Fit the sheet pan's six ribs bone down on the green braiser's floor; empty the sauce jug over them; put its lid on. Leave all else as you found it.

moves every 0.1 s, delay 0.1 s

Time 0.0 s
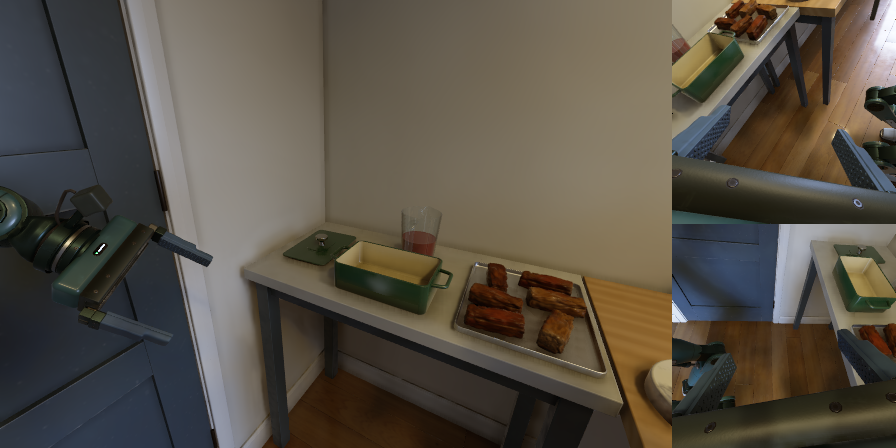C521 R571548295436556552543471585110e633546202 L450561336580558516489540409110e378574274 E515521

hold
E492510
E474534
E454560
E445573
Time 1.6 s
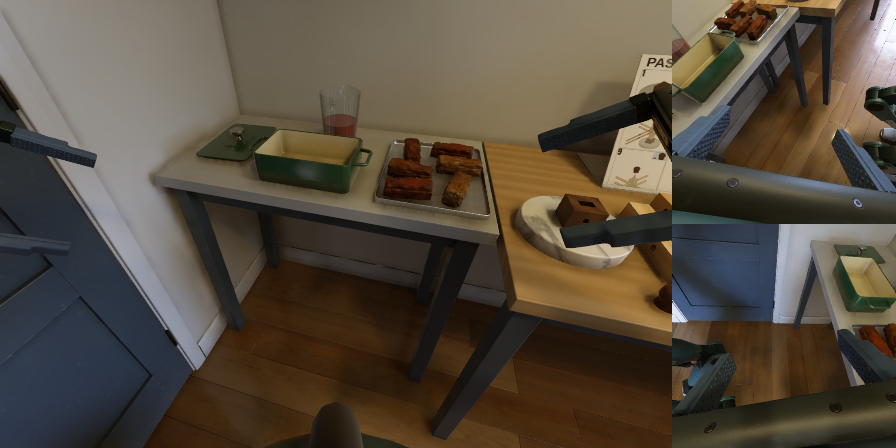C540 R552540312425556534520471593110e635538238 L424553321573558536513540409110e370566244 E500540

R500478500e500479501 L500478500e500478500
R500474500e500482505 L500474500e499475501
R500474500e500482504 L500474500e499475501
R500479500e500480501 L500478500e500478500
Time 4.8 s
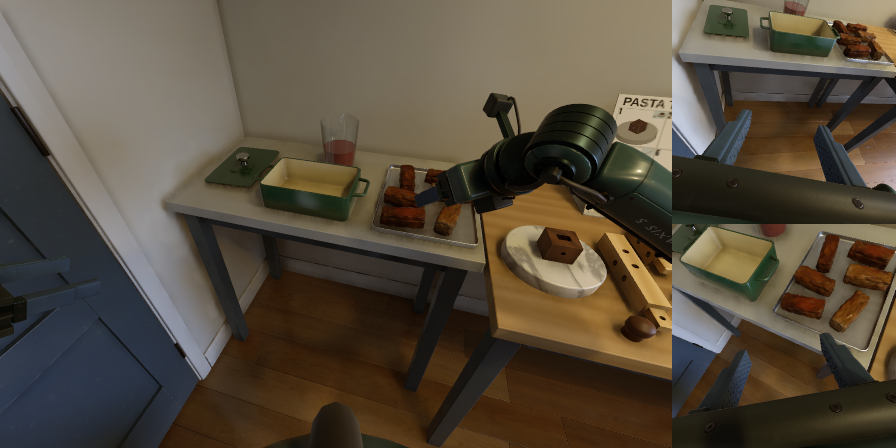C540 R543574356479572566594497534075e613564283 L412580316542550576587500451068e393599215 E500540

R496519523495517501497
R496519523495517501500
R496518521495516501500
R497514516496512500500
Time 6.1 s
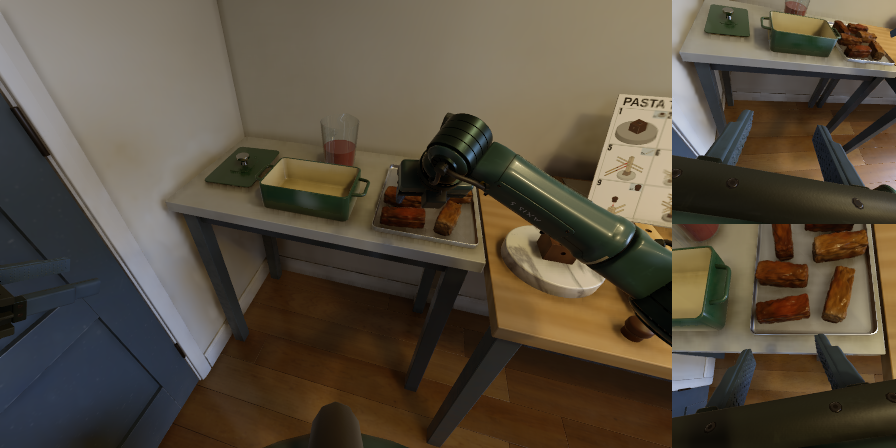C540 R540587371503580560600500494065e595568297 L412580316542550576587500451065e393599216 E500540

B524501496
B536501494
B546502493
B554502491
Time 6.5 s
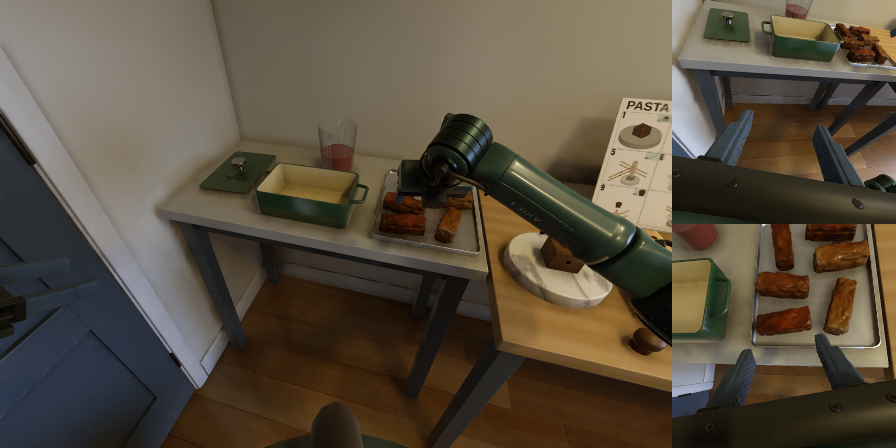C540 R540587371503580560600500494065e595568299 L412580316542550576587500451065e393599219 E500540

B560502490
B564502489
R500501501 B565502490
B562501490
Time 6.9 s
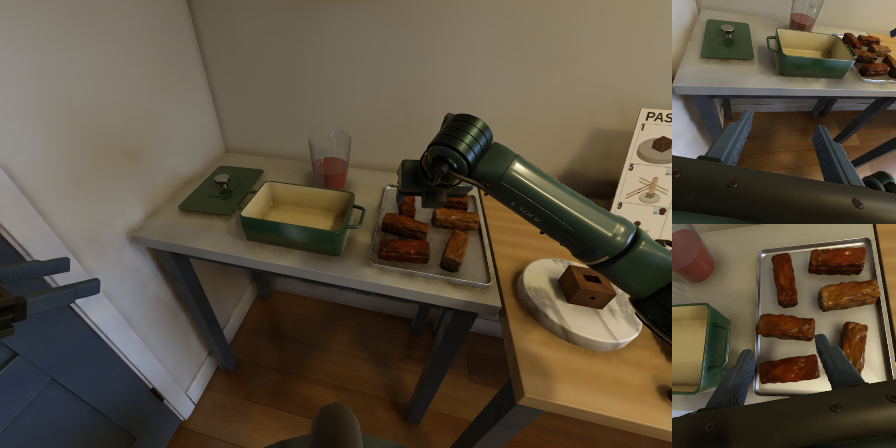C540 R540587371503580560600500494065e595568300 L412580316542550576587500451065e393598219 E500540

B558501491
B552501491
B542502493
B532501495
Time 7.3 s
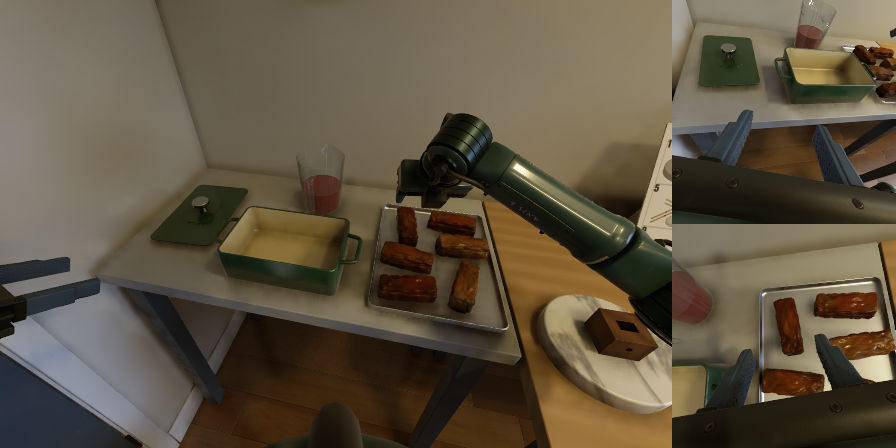C540 R540587371503580560600500494065e595568298 L412580316542550576587500451065e393598217 E500540

B520501497
B508500498
hold
hold
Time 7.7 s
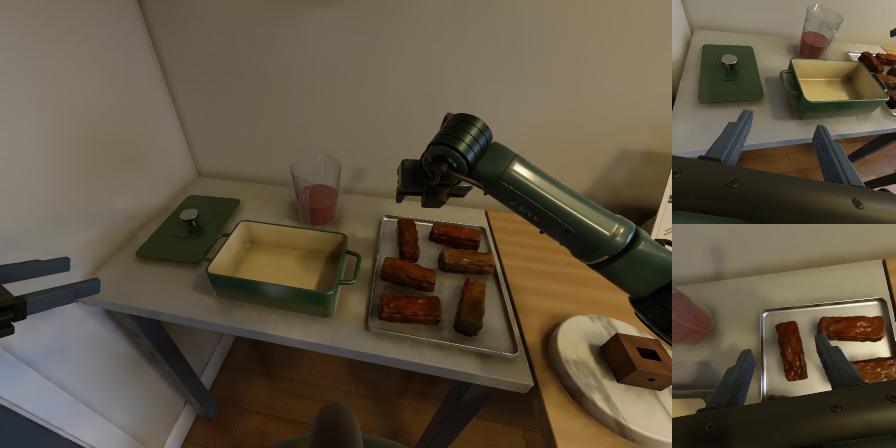C540 R540587371503580560600500494065e595568296 L412580316542550576587500451065e393598215 E500540

hold
hold
hold
R500509502
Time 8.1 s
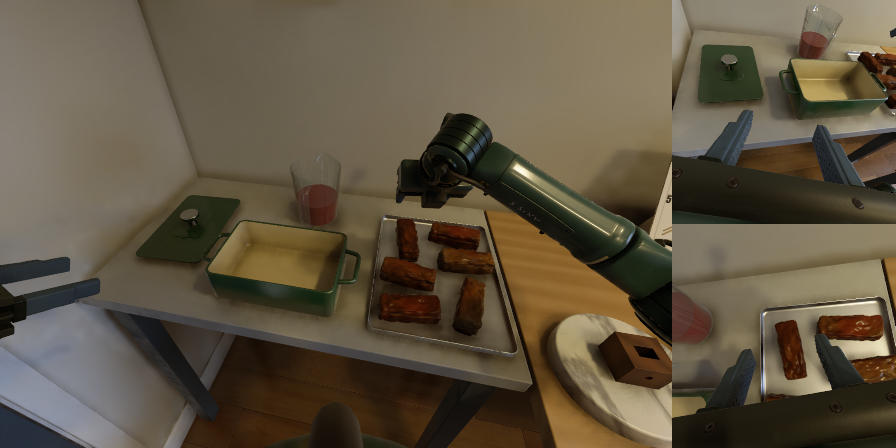C540 R540587372503580560600500494065e595568297 L412580316542550576587500451065e393599215 E500540

R500519505
R501528508
R501533510
R501536510
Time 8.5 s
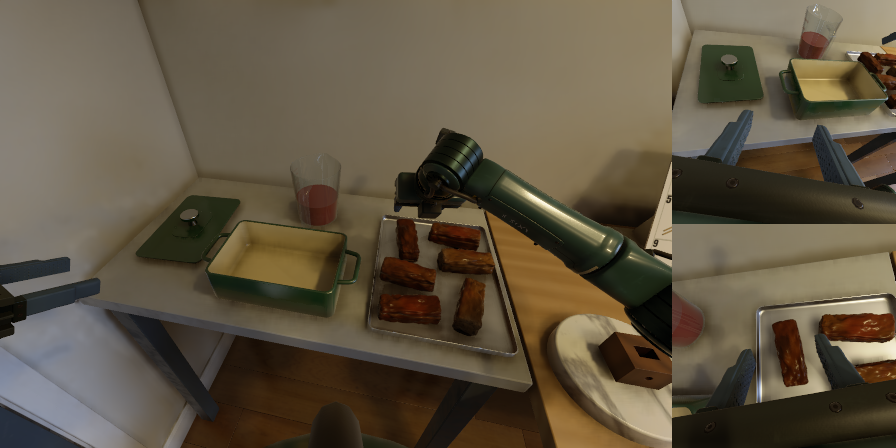C540 R540596374503580560600500494065e595571296 L412580316542550576587500451065e393599215 E500540

R500533508
R501527505
R501522503
R500517502
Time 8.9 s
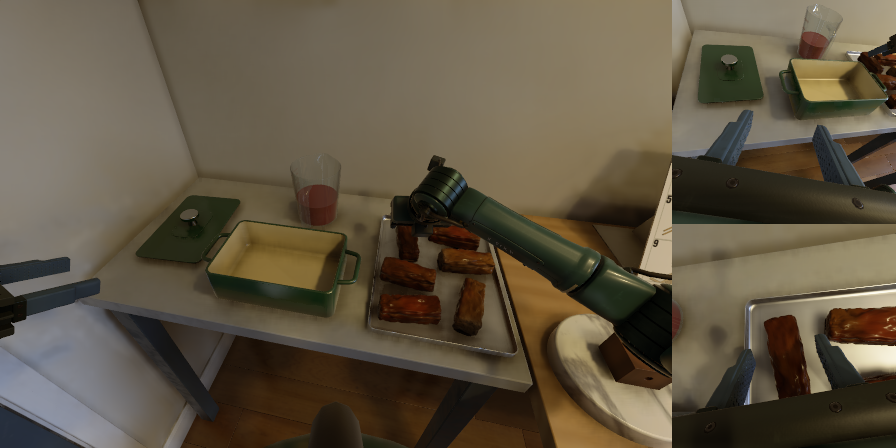C540 R541610377504580560600500494065e593577294 L412580316542550576587500451065e393599215 E500540

R499513500
R500506500
R500502500
hold
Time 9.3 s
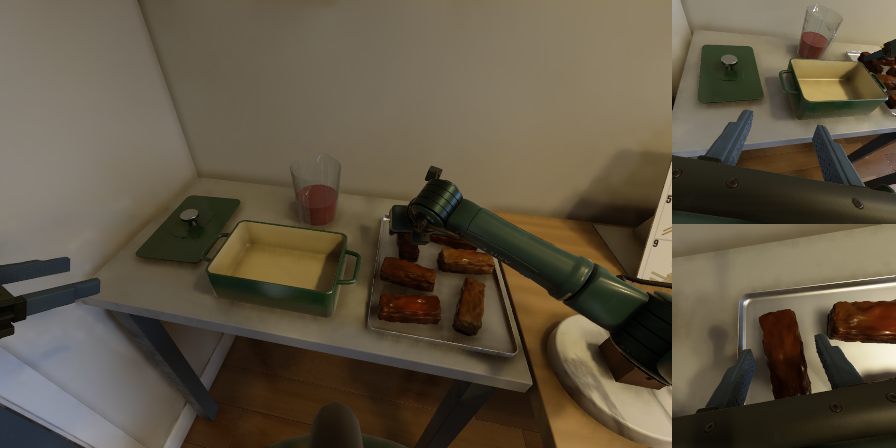C540 R541614377503580560600500494065e593578293 L412580316542550576587500451065e393599215 E500540

R500500500500499500460
R500500500500499500460
R500500500500500500460
R500500500500500500460
R500500500500500500460
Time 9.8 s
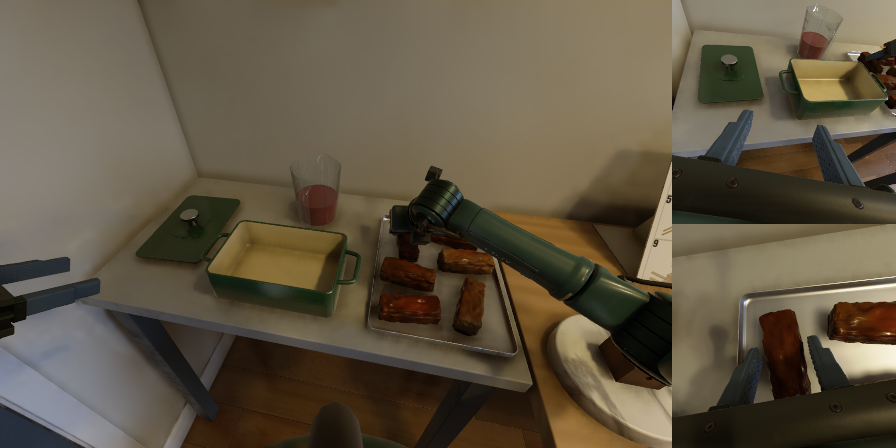C540 R540614377503580560600500495042e593578293 L412580316542550576587500451065e393599215 E500540

R500500500500500500490
R500500500500500500490
R500500500500500500490
R500500500500500500490
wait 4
R500489500
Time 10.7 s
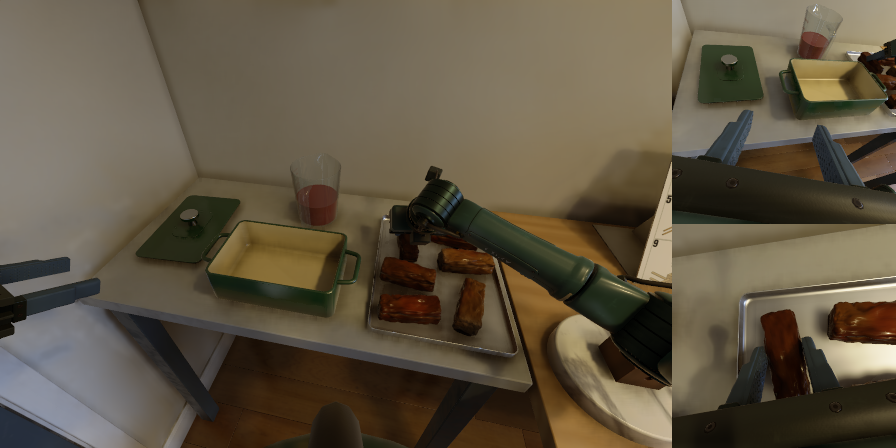C540 R540614377503580560600500495039e593578293 L412580316542550576587500451065e393599215 E500540

R500477500
R500462500
R498455499500499500500
R488459496500494500500
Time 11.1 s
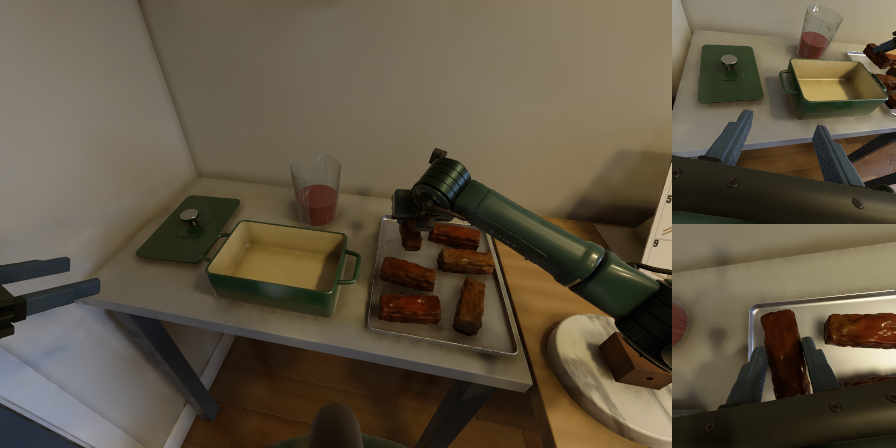C540 R540600377503580560600500496039e593573296 L412580316542550576587500451065e393599215 E500540

R477468494500488500500
R469482492500484500500
R466493491500482500500
R465499491501482500500
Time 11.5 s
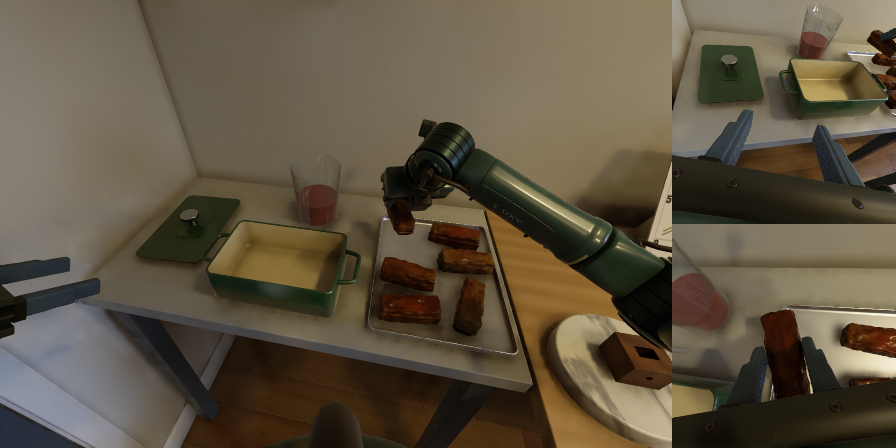C540 R528591374490580559598500518039e591569298 L412580316542550576587500451065e393599215 E500540

R465500491501482500500
R465501490500481500500
R466500490500481500500
R466500490500482501500
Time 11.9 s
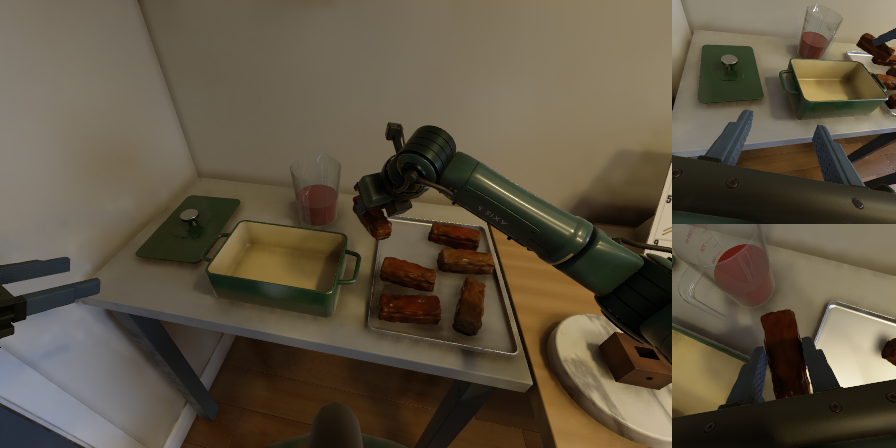C540 R513591370474580554590500544039e587570300 L412580316542550576587500451065e393599215 E500540

R466501489500482501500
R465501489500482500500
R466500489500482500500
R466500489500481500500
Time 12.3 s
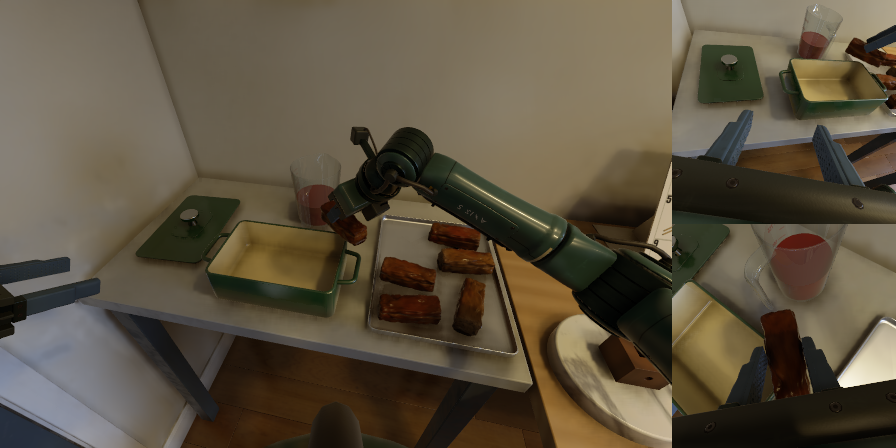C540 R498592365460580545574500567039e581570303 L412580316542550576587500451065e393599215 E500540

R467500489500481500500
R466500488500481500500
R466500488500482500500
R466501488500482500500
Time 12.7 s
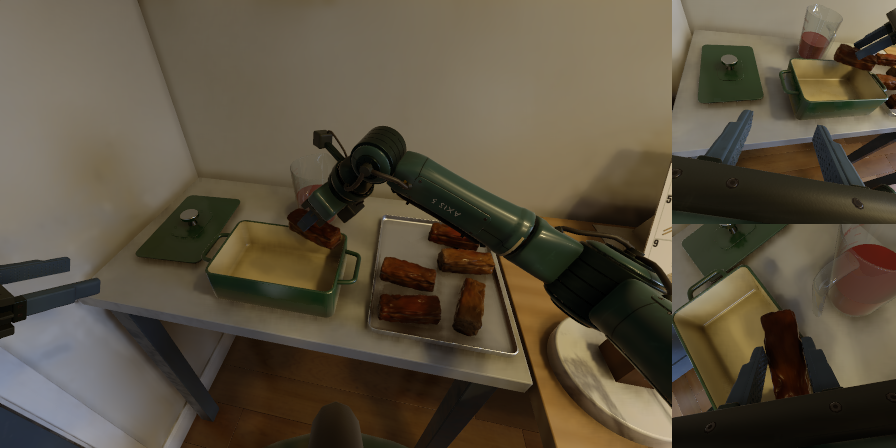C540 R483592360449580531553500585039e573569305 L412580316542550576587500451065e393599215 E500540

R467501489500482501500
R468500489500482501500
R469500489500483500500
R476500491501487500500
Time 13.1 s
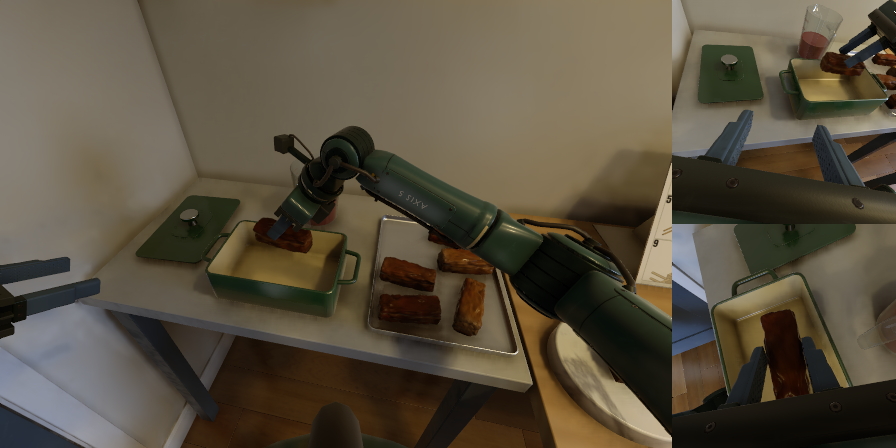C540 R469593355442580516528500596039e562567307 L412580316542550576587500451065e393599215 E500540

R484500494501491500500
R492499497500495500500
hold
hold
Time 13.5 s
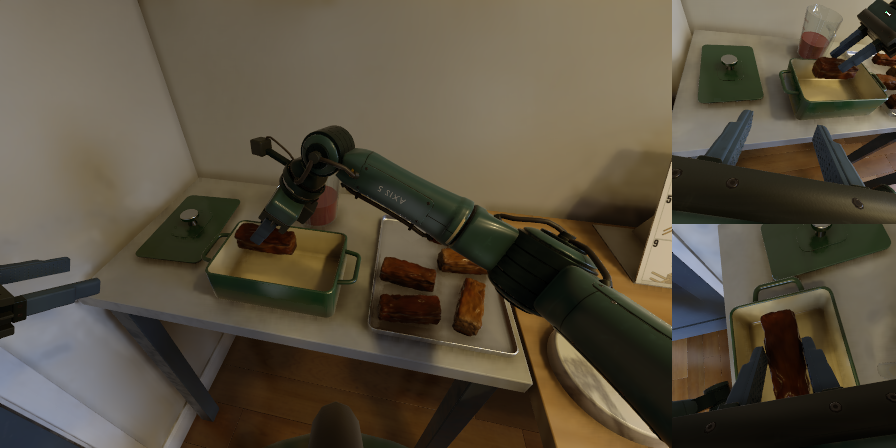C540 R464593353441580512519500598039e558567308 L412580316542550576587500451065e393599215 E500540

hold
hold
R498504504505500500500
R495509508510500499500
R493514511513500497500
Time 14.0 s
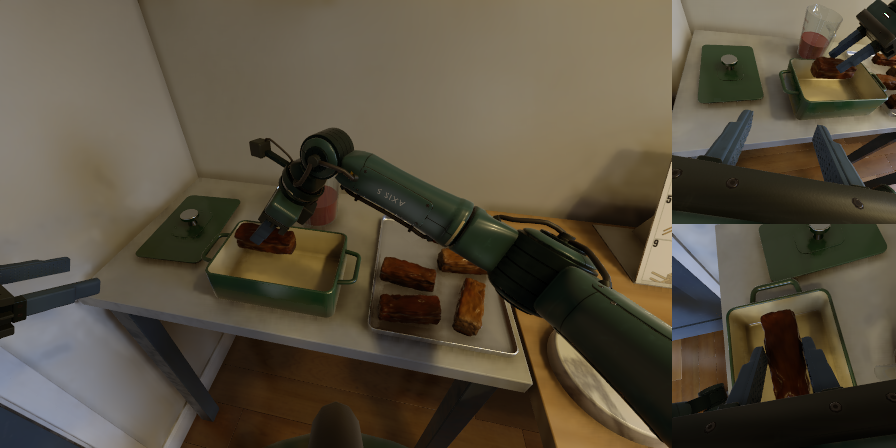C540 R464594355441580516519495598039e558567308 L412580316542550576587500451065e393599215 E500540

R491516513515500497500
R491516514516500497500
R491515513516500497500
R492516511514499498500
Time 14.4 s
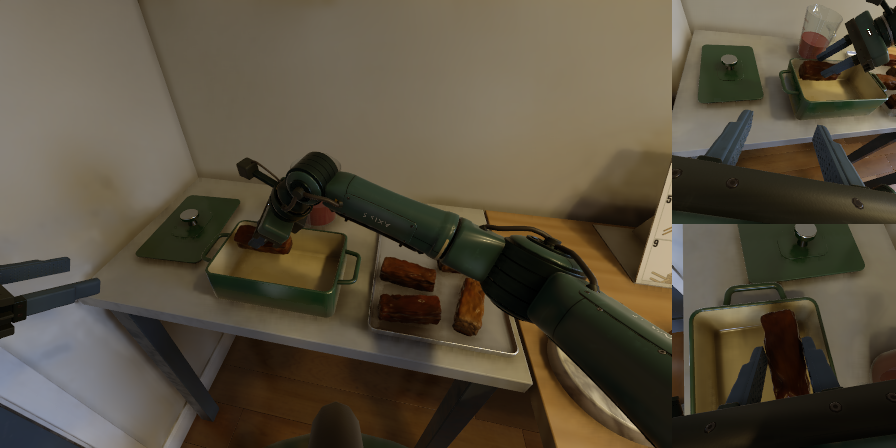C540 R459602361445576535518469593039e555569307 L412580316542550576587500451065e393599215 E500540

R495516509510499498500
R498516507505500499500
R499515505503500500500
R500513503
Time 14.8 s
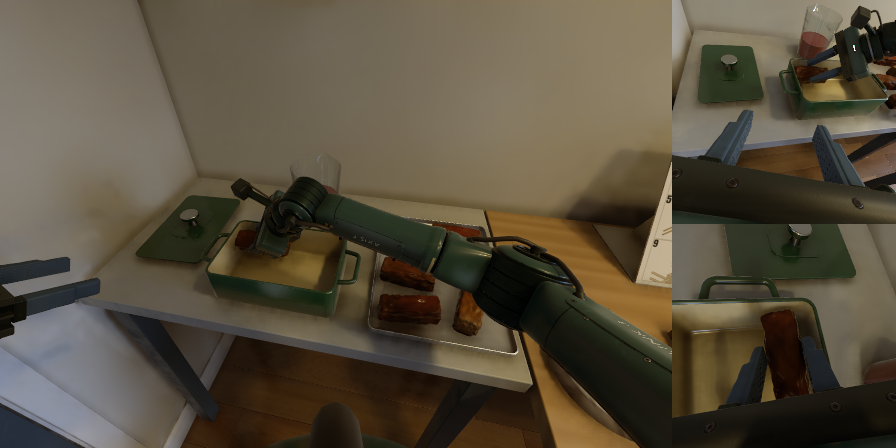C540 R458609364446573543517460590039e553572305 L412580316542550576587500451065e393599215 E500540

R501510503
R501506501
R500502500
hold
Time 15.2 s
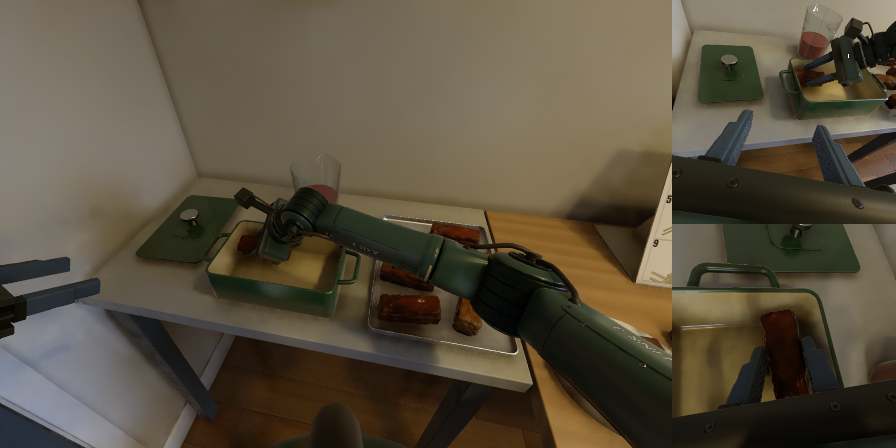C540 R458612365446573543516459590039e553574305 L412580316542550576587500451065e393599215 E500540

hold
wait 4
R500499500500500500510
R500499500500500500507
hold
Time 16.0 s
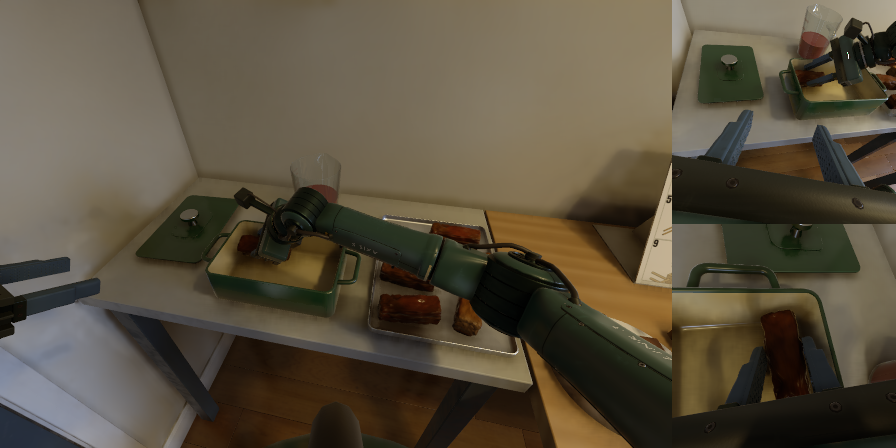C540 R458612365446573543517459590046e553573305 L412580316542550576587500451065e393599215 E500540

hold
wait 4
R501501500
hold
hold
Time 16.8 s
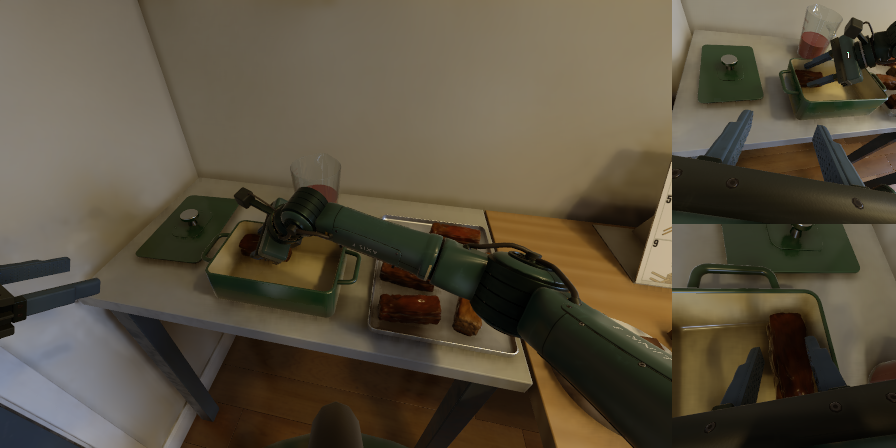C540 R458612365446573543517459590046e553574305 L412580316542550576587500451065e393599215 E500540

hold
R499489499
R500476499
R501463500
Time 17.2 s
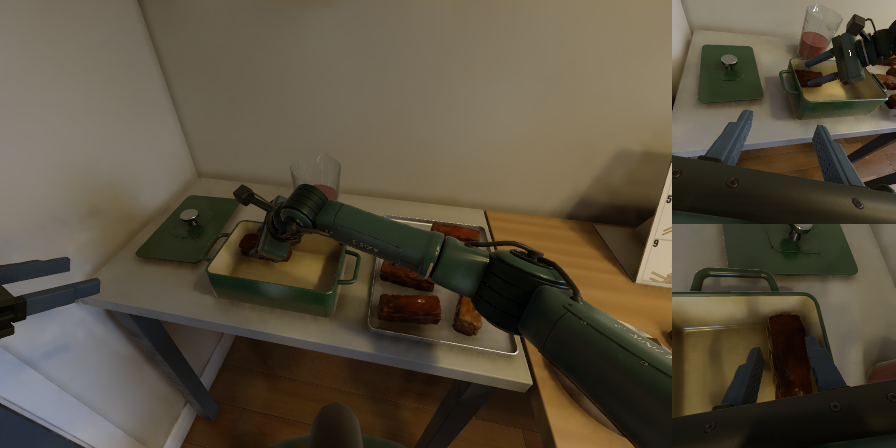C540 R458607365446573543517459590046e554571306 L412580316542550576587500451065e393599215 E500540

R505458499499501500503
R521465495497501500500
R538480492494502501505
R549493490493503502500
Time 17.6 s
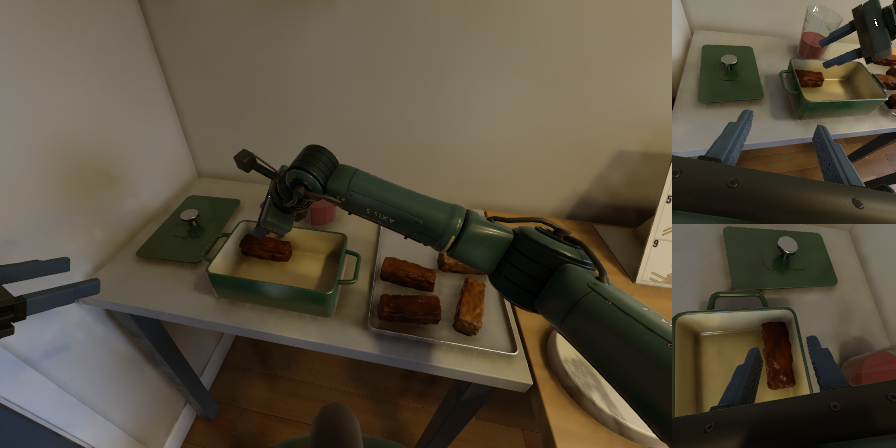C540 R467593363447574541519463591052e562566308 L412580316542550576587500451065e393599215 E500540

R552501488492503502500
R553504488492502502500
R554504489492502502505
R554504489492502502500
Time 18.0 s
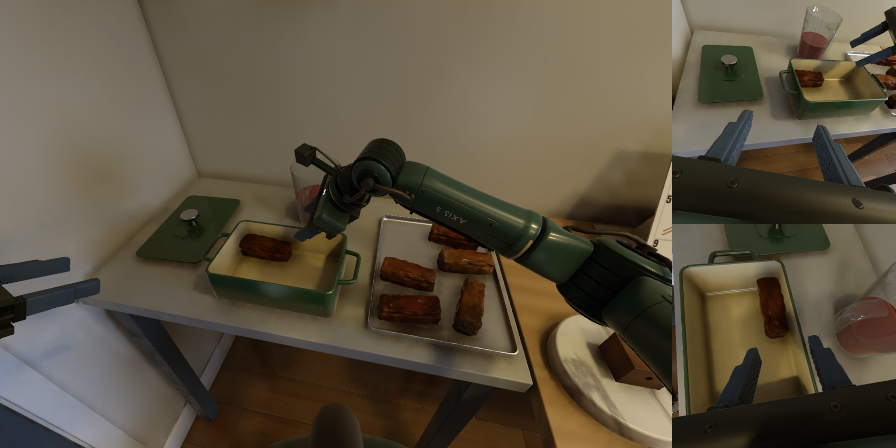C540 R489593358446576535523474594057e583568303 L412580316542550576587500451065e393599215 E500540

R554503488492503502503
R554503488492503502500
R553503488492502502503
R554504489491502502500
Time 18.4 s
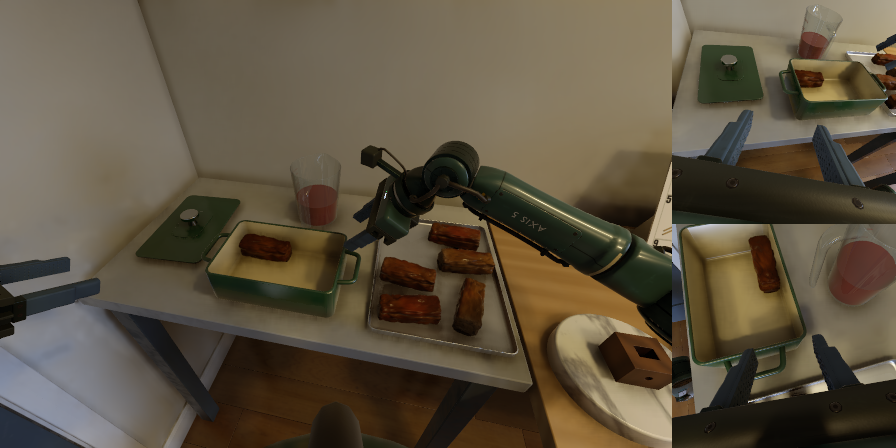C540 R513594353444578528528486595063e601568293 L412580316542550576587500451065e393599215 E500540

R554504489491503501500
R550503489492503501500
R543502490494502502503
R533501493495501501500
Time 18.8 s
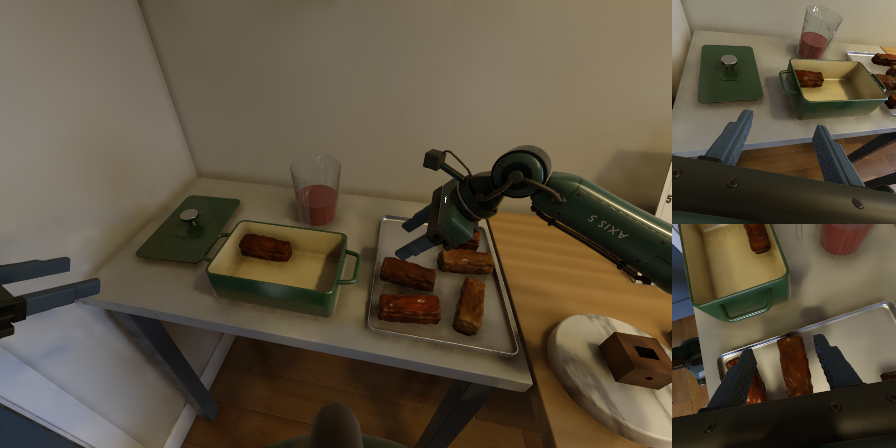C540 R535595349443579522532497595066e614566281 L412580316542550576587500451065e393599215 E500540

R520502496497501500500
R509501498498501500500
hold
R500500500500500500500
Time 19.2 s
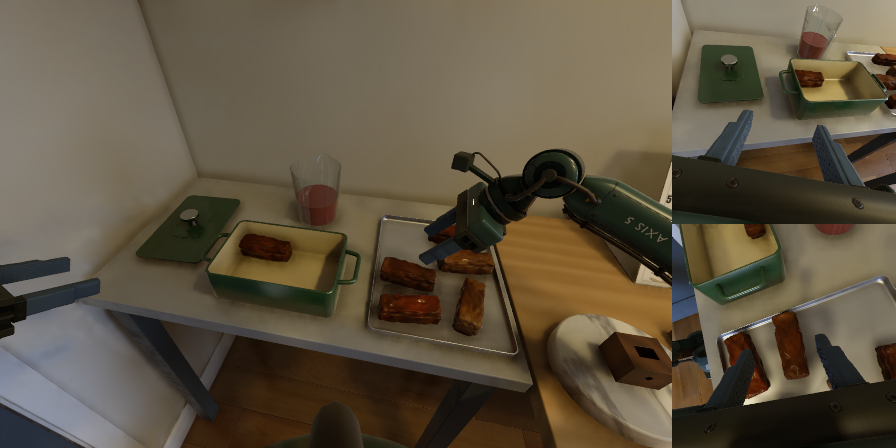C540 R540595347443580520533500594066e616565278 L412580316542550576587500451065e393599215 E500540

hold
R500502501
R496509502
R492517504
R488525506500499500500
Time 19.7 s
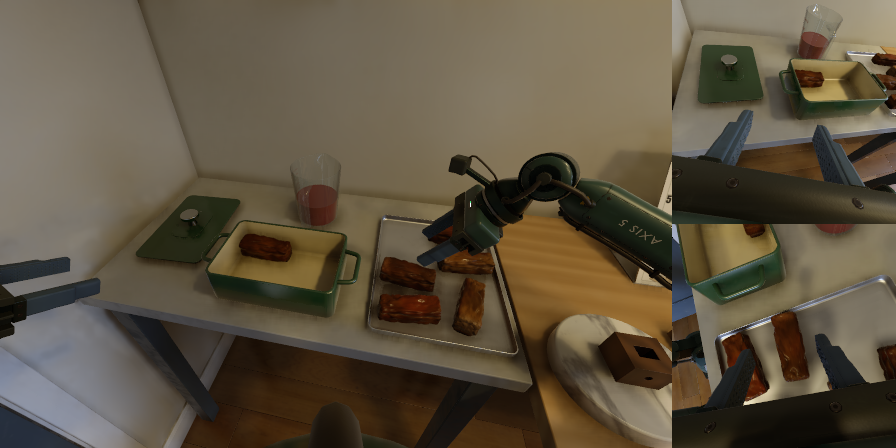C540 R539598348443580520533500594066e616566279 L412580316542550576587500451065e393599216 E500540

R487529507
R491527505
R495523503
R498517501
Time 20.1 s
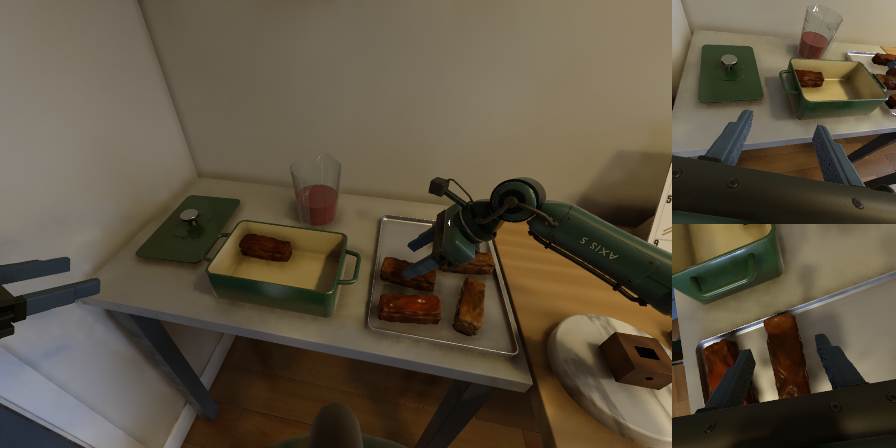C540 R534609350443580519532500595066e612571281 L412580316542550576587500451065e393599215 E500540

R499514500
R500507500
hold
R500500500
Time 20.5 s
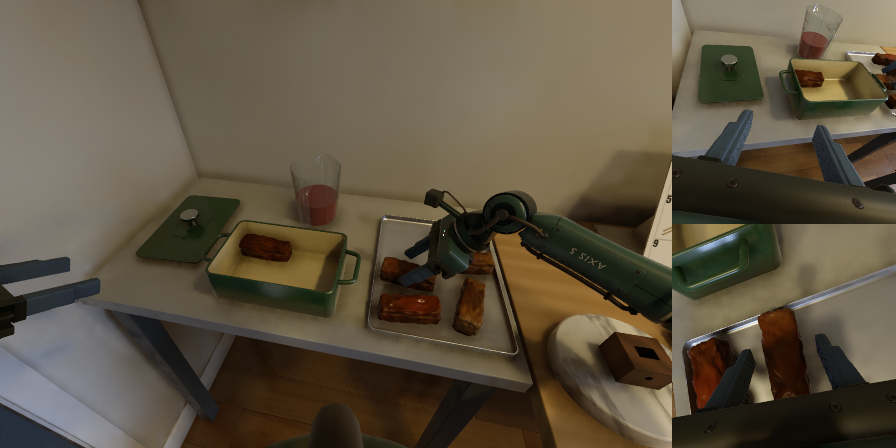C540 R534614350443580519532500595066e611573280 L412580316542550576587500451065e393599215 E500540

R500500500500500500460
R500500500500500500460
R500500500500500500460
R500500500500500500460
R500500500500500500460
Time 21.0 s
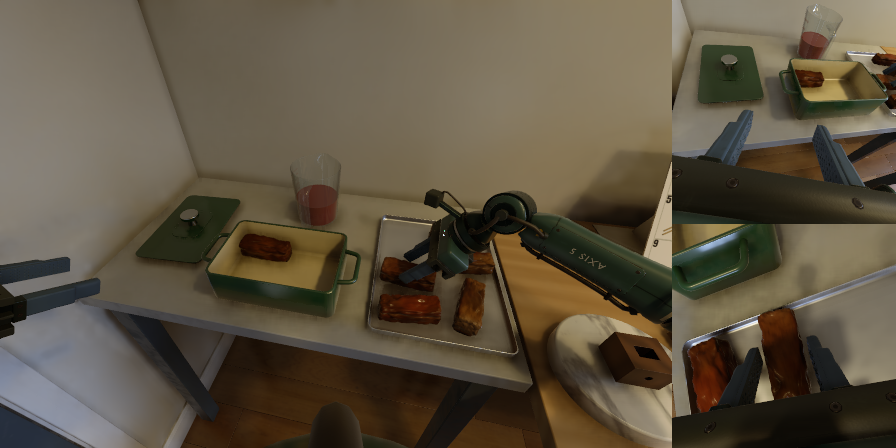C540 R534614350443580519532500595045e611573280 L412580316542550576587500451065e393599215 E500540

R500500500500500500490
R500500500500500500490
R500500500500500500490
R500500500500500500490
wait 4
R500489500
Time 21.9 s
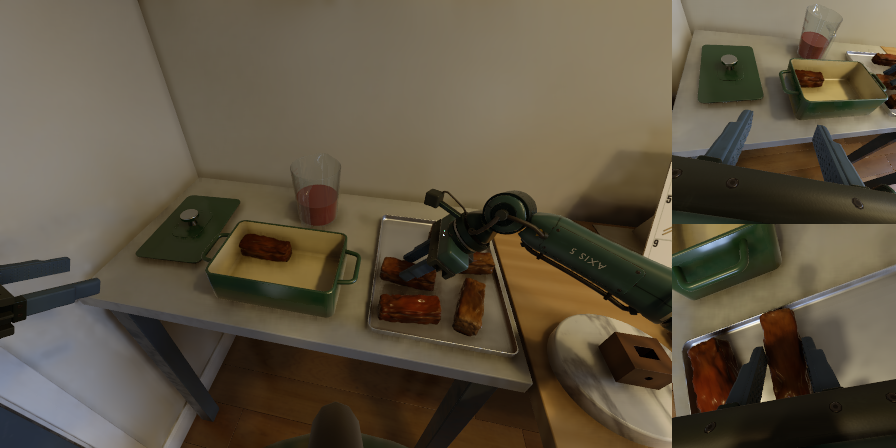C540 R534614351443580519532500595039e611573280 L412580316542550576587500451065e393599215 E500540

R500476500
R500461500
R496454500
R482458501501499500500
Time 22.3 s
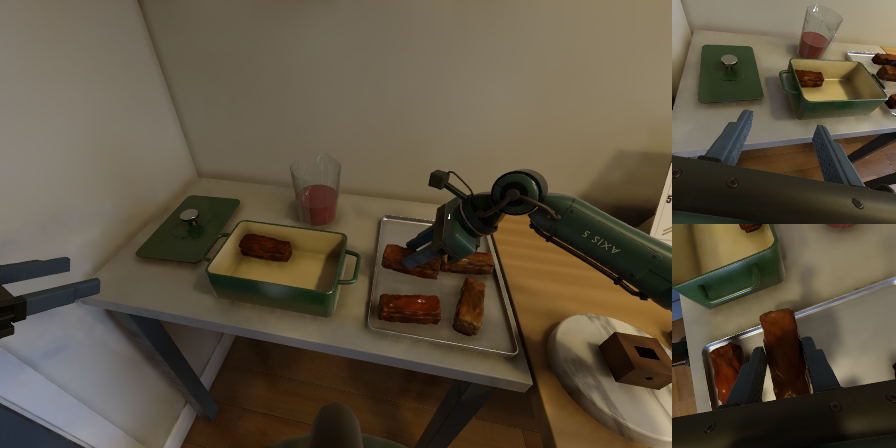C540 R534602350443580519532500595039e612570282 L412580316542550576587500451065e393599215 E500540

R466469501500497500500
R455485502500497500500
R448495503500497500500
R445501503500497501500
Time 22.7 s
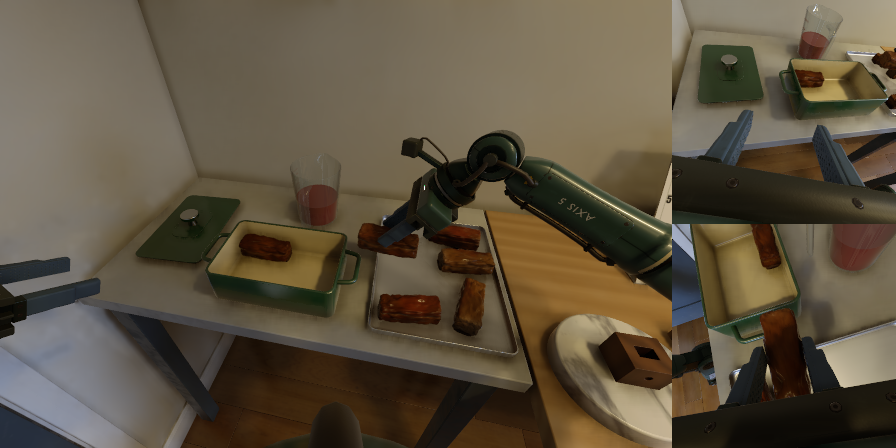C540 R518591351443580517529500596039e605566290 L412580316542550576587500451065e393598215 E500540

R445501503501497501500
R447501503501497500500
R446501502500497500500
R446502502500497500500
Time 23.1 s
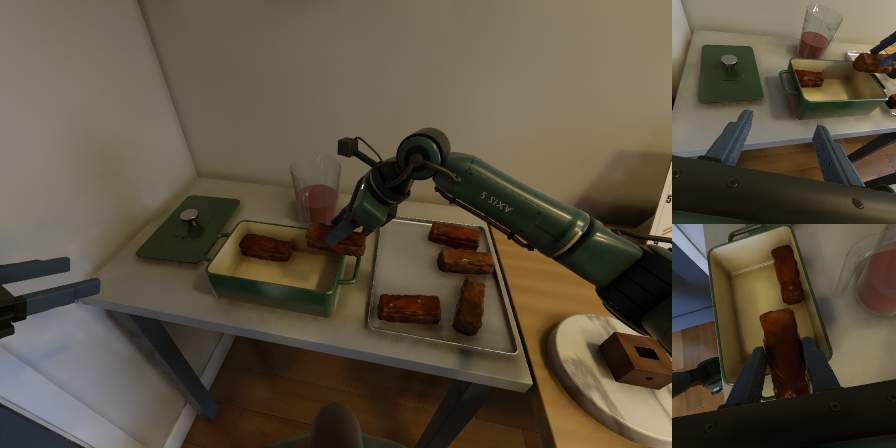C540 R494592352442580515524500597039e588567301 L412580316542550576587500451065e393599215 E500540

R446501503501497501500
R450500503501497501500
R455501502500497500500
R467500502
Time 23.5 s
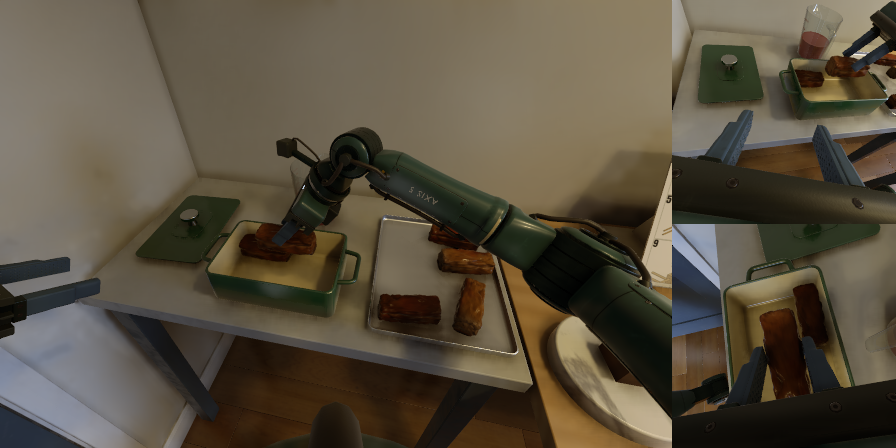C540 R469593353441580511519500598039e564565308 L412580316542550576587500451065e393598215 E500540

R480500501
R492500501
hold
R500499500
